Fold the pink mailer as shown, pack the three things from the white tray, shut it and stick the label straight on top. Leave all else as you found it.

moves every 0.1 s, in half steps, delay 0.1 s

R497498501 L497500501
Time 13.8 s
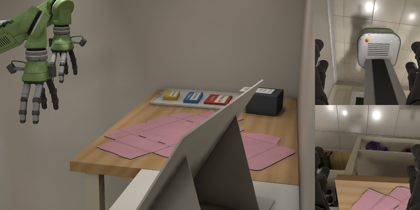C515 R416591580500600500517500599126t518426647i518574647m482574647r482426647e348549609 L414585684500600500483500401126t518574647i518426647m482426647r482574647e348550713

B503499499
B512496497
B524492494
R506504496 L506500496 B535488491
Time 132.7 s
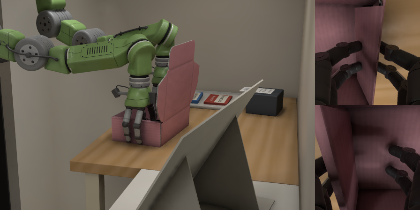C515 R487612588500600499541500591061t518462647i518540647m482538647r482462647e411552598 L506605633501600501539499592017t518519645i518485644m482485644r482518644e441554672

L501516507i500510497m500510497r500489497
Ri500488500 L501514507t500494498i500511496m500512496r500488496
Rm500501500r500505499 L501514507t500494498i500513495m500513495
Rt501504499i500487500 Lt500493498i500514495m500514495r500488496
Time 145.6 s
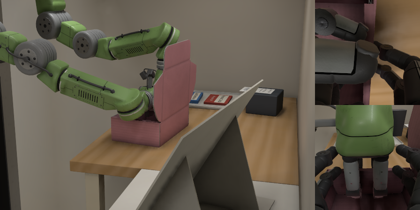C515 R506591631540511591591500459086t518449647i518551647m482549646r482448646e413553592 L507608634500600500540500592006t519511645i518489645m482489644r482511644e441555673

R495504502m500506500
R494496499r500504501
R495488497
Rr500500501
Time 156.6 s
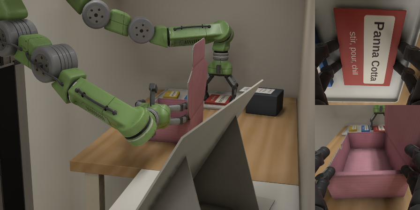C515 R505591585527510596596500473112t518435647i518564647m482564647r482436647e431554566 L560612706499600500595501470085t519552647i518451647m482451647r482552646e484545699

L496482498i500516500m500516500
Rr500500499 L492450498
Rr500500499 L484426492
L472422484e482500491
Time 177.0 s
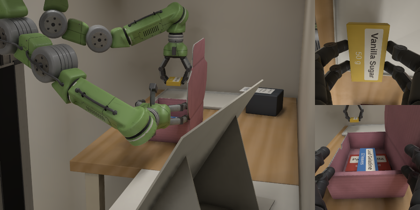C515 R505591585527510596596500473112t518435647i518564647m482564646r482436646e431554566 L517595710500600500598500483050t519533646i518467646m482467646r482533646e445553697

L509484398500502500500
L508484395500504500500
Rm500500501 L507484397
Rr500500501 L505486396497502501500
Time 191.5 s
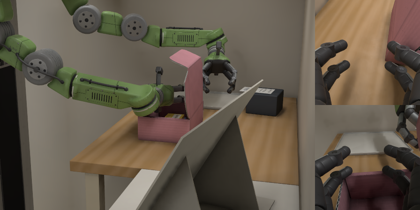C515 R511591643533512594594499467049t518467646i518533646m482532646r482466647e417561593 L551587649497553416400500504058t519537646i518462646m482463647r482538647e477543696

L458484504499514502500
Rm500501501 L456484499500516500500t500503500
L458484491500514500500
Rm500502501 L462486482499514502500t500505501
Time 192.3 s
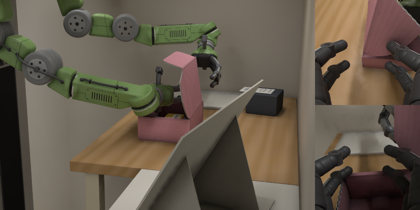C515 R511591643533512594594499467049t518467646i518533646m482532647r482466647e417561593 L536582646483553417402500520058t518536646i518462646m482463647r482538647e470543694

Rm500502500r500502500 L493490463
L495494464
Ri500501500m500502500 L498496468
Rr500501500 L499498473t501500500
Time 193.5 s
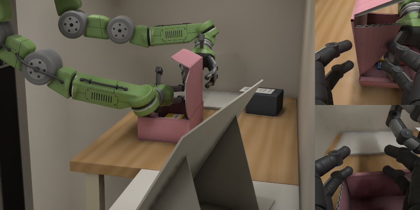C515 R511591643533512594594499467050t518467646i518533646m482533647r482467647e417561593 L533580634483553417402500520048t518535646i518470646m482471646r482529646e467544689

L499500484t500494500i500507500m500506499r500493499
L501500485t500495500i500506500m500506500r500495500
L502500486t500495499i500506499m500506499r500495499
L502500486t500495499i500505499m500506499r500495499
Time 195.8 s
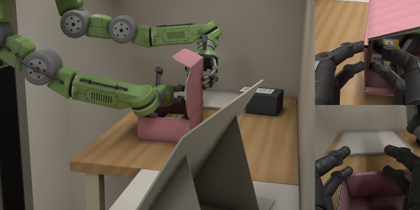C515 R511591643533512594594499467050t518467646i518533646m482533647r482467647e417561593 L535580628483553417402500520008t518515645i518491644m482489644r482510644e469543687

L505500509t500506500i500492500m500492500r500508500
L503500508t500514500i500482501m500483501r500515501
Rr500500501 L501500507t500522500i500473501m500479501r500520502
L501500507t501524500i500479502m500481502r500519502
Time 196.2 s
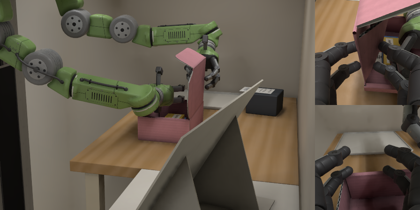C515 R511591643533512594594499467050t518467646i518533646m482533647r482467647e417561593 L536580630483553417402500520031t518527645i518479645m482478645r482521645e470543688

L501500507t501520500r500513501
L503500508i500496501
Rr500500499 L503500508r500504500
L502500505t500500501
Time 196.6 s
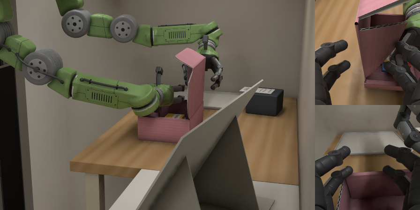C515 R511591643533512594594499467050t518467646i518533646m482533647r482467647e417561593 L536580632483553417402500520071t519550645i518462646m482463647r482536646e470543688

L501500507t500497501m500499500
L501500507t500494501
L502502510t500493500
L498506514t499493500
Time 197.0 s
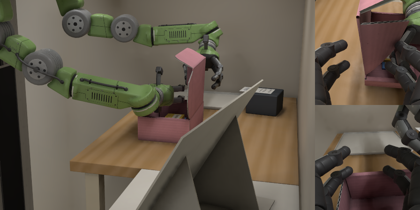C515 R511591643533512594594499467050t518467646i518533646m482533647r482467646e417561593 L537580633483553417402500520069t519547646i518462646m482463647r482538646e470542689

L495508520t499493500
L492508525
R496512500 L496504531t500497500
R496500500m500502501r500500501 L503502535t500499500e505502513
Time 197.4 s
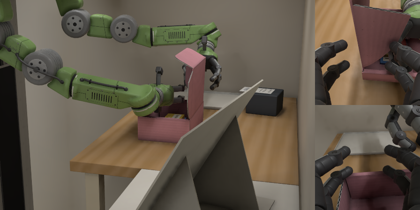C515 R511591643533512594594499467050t518467646i518533646m482533647r482467646e417561593 L536582638483553417402500520061t518540646i518462646m482463647r482538646e470543691

R494486495 L512500535e514496513
R482476467 L519498534t500499500e523490513
R471470435m500499500 L517498530t500497500i500503500m500503500r500497500
R463480416m500498499 L485502526t500495500i500505500m500504500r500495500
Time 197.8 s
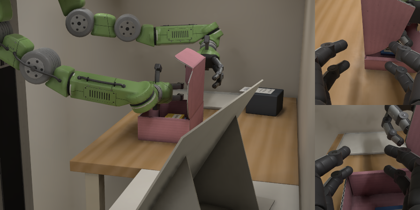C515 R509588638533513593594500467050t518467646i518533646m482535647r482467647e415560593 L539582645483553417402500520060t518539646i518462646m482463647r482538646e472542694

R461488406r500500499 L450504525501496498500t500495500
R461492400 L417508529500494500500t500494499i500508499m500509499r500492499
R464496399 L401508531496494500500t500498500i500501500m500501500r500499500
R468496399 L399512512480498504500
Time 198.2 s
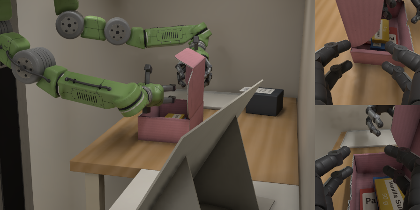C515 R502586618533513593594500466050t518467646i518533646m482533647r482467646e411559589 L528583651486553416401500517047t518532646i518469646m482469646r482531646e462546696

R469498397 L405514486464502510500
R474496397497500501500 L414516457450504512500
R478496397494500504500t500497500i500503500m500503500r500497500 L425514433446506512500
R487496396483504507500t500495500i500505500m500505500r500495500 L441510414458504509500
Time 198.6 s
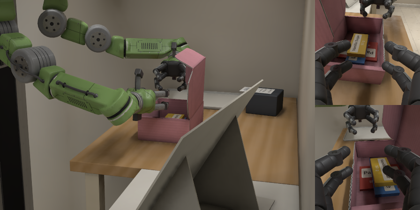C515 R496585596534513593594500466050t518467646i518533646m482533646r482467646e413557581 L509585646484528405401500516049t518533646i518467646m482467647r482533646e445553696

R496496396472508513500i500504500 L458506402475502506500
R504494398463512518500 L470504395
R515494399457514520500 L476502391
R533496412461514517500 L479502390498500499500
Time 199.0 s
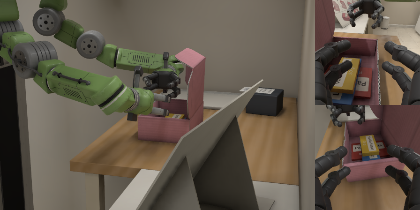C515 R497585574537536586592501460058t518462646i518537646m482537646r482463646e416552573 L501586624482513403402499518049t518533646i518467646m482467647r482533646e439558691

R552498427470510512500 L481502391
R574500447483506507500 L483506392
R590500459 L483508397
R600502468 L482512412
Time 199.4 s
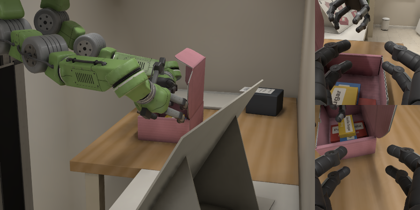C515 R510586560538552576589501455059t518462646i518537646m482538646r482462646e426547564 L498587601481512403402500519049t518533646i518467646m482467647r482533646e438559686

R600502472496502498500 L486512431
R591502486 L491508463
R578502504
R552502531
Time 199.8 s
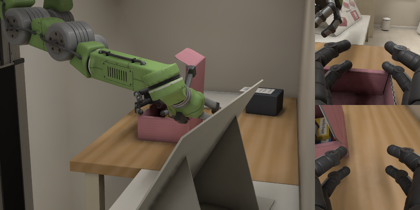C515 R530587555538552576589500455059t518462646i518537646m482538646r482462646e444537554 L496590589482512403402500519049t518533646i518467646m482467647r482533646e440560681

R527502550
R508502539
R500498518
R498498504
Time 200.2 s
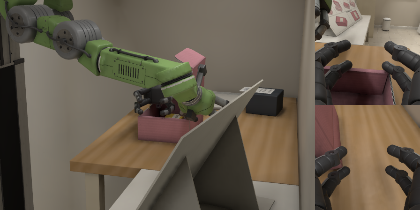C515 R535588562539553575589499454059t518462646i518537646m482538646r482462646e448537557 L496590589482512402402500518049t518533646i518467646m482467647r482533646e439560681

hold
hold
hold
R497498505 L500498504
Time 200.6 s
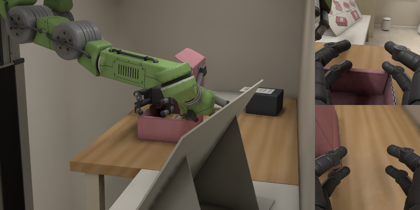C515 R535588562539553575589499454059t518462646i518537646m482538646r482462646e448537557 L496590589482512402402500518049t518533646i518467646m482467647r482533646e439560681

R499498506
L500500504
hold
R496498503
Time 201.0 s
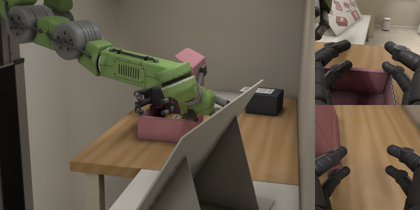C515 R535588563539553575589499454059t518462646i518537646m482538646r482462646e448537558 L496590590482512402402500518049t518533646i518467646m482467647r482533646e440560681

hold
L497502501
L497510501
R487498505 L499516502500502500500
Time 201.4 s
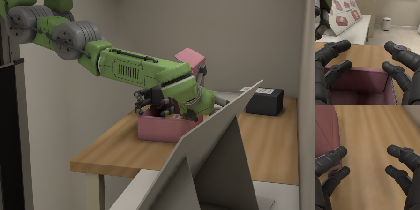C515 R535588563539553575589499454059t518462646i518537646m482538646r482462646e448537558 L496590589482512402402500518049t518533646i518467646m482467647r482533646e440560681

R469498510 L499516502
R456496514 L496516503
R456492512500498500500
R462488511502494501500
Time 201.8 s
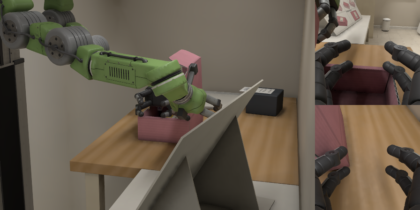C515 R529587564539553575589499454058t518463646i518537646m482538646r482462646e442541560 L497591589481511402402500519049t518533646i518467646m482468646r482534646e441561681

R464486516502488501500
R463484522500486500500
R465484528500486500500 Lm500498500
R471484533502486501500t501497500 Lr500498501
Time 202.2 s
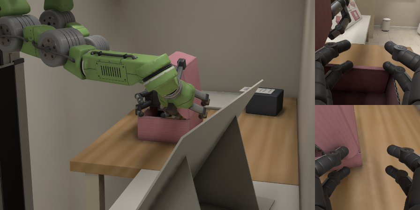C515 R521584567534554577592499461056t518465646i518537646m482538646r482462646e437543563 L497591589481511402402500519049t518533646i518467646m482469646r482534646e441561681

R483486536502486501500t501495501 Lm500497501
R495486538500490500500t501494501 Lm500497501r500497501
R504486537t500493501 Lm500497501
R509484537t500493501e503504517
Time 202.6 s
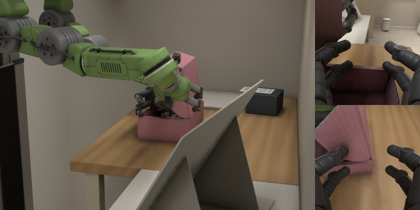C515 R518582574528554580595499468056t519465646i518537646m482538646r482462646e436542566 L497591589481512402402500519049t518533646i518467646m482468646r482534647e441561681

R511488536e504506515
R515492534e505504513 Lr500498499
R518496533e507504512 Lm500497500r500498499
R517496526e506502510
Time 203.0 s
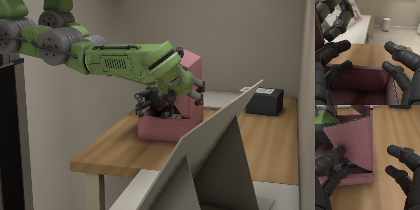C515 R520579582527553580595499468062t518459647i518537646m482538646r482462646e436543570 L497591589481511402402500519049t518533646i518467646m482467647r482533647e441561681

R514498522t501500500e507504508
R507500517t500504499i500498500m500497500r500503500 Lm500497501
R497502512t500500499i500499500m500499500r500500501
R490502506t500505499i500491499m500491499r500509499
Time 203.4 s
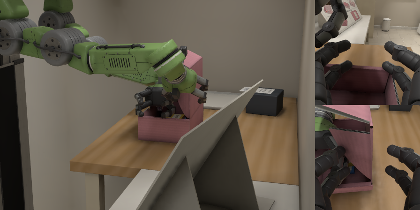C515 R522579585527553580595499468060t519461647i518537646m482537646r482463646e437543571 L497591589481511402402500519050t518533646i518467646m482467646r482533647e441562681

R491502505t500504500 Lm500497501
R495500506t500507500i500491499m500491499r500509499
R497500512t500507500i500492499m500493499r500507499
R501500516t500506499i500493499m500493499r500507499
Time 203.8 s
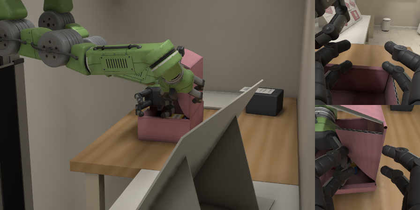C515 R520579587528553580595499468046t518466646i518528645m482528646r482472645e435544572 L497591589482511402402500519050t518533646i518467646m482467647r482533647e441562681

R506500516t500506499i500494499m500493499r500507499
R509500513t500505500i500494500m500494500r500506500
R511500510t500505500i500494499m500493499r500506499
R509500509t500506500i500493499m500492499r500507499 Lm500497500
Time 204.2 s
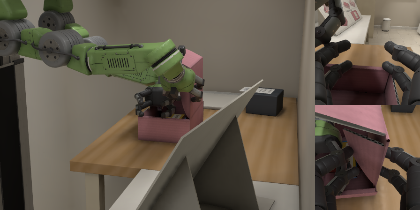C515 R522579589527553580595499468032t518473645i518521645m482522645r482479645e435545574 L497591589482512402402500519050t518533646i518467646m482467647r482533647e441562681

R509500509t500507499i500492498m500491498r500508498
R509500509t500508498i500491498m500490497r500508498
R509500509t500509498i500490498m500489497r500508498
R508500506t500509498i500491498m500489497r500508498
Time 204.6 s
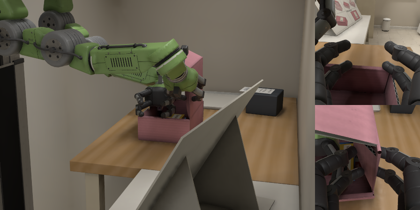C515 R524579591527553580595499468018t518479645i518514643m482515644r482488643e437545574 L497591589482512402402500519050t518533646i518467646m482467646r482533647e441562681

R505500503t500509498i500491498m500490498r500508498
R506500501t500508498i500491498m500489497r500510497
R506500501t500508498i500491497m500488496r500512495
R504500500t500508497i500490496m500488495r500514494
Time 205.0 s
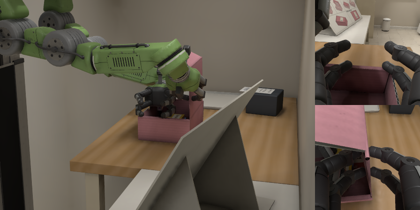C515 R525579591527553580595499468006t518486644i518507643m482509643r482491643e438544574 L497591589481512402402500519050t518533646i518467646m482467646r482533647e441562681

Rt500509497i500489495m500487495r500516493 Lm500497501
Ri500487494m500486494r500517492
Rt500510496i500486493m500485493r500518491
Rt500510495i500485492m500483492r500519490
Rt500511495i500484492m500482492r500520489
Rt500512495i500483492m500481491r500521489
Rt500507497i500490495m500489495r500512494
R498502499t500501500i500499500m500499500r500501500
R498502495t500499500i500501500m500501500r500499500
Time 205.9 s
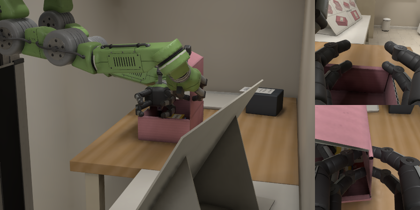C515 R525579591527554580595499468005t518487644i518508643m482509644r482492643e439544574 L497591589482512402402500519050t518533646i518467646m482467647r482533647e441562681

R497502492t500498500i500501500m500501500r500499500
R497502492t500498500i500502500m500502500r500498500 Lr500499499
R498502490t500498500i500502500m500502500r500498500
R498500490t500491500i500513501m500512501r500488501
